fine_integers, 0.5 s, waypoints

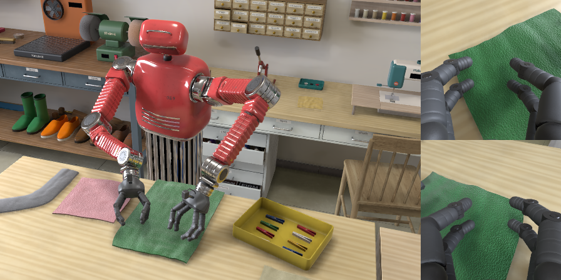R 660 269 62, 68 53 -51, 62 -79 0, 51, tips 18 -33 147, 18 33 147, -18 33 147, -18 -33 146. L 624 442 58, 62 -19 -76, -29 -96 0, 51, tips 18 33 147, 18 -33 147, -18 -33 147, -18 33 147. Camera 1613 1100 1074, -76 -43 -49, -50 87 2
65985,26872,6161,-23453,-8143,-13356,5058,1841,-3310,14671,1842,3348,14686,-1842,3323,14654,-1842,-3321,14633,62402,44196,5828,28232,-4162,10411,5059,1849,3318,14651,1842,-3341,14681,-1842,-3349,14670,-1842,3333,14683

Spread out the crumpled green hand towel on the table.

63442,26502,6007,-23587,-8233,-13131,4990,1841,-3325,14671,1842,3366,14657,-1842,3271,14649,-1842,-3270,14632,59834,43795,5794,28491,-3871,10208,5028,1849,3294,14647,1842,-3406,14677,-1842,-3339,14701,-1842,3374,14650
